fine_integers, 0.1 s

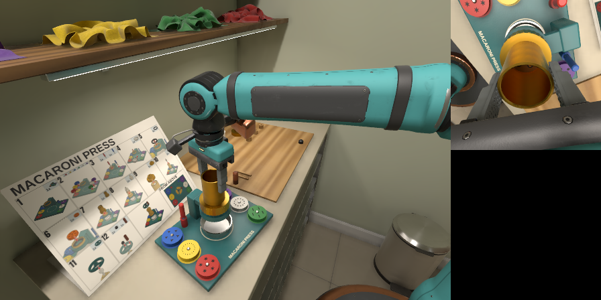R 586 20 186, 0 0 -100, 95 -32 0, 57. Camera 337 404 559, 41 -75 -52, -89 -46 -4
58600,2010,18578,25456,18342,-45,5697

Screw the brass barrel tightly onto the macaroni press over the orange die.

58520,2065,18391,29933,9458,-77,4739
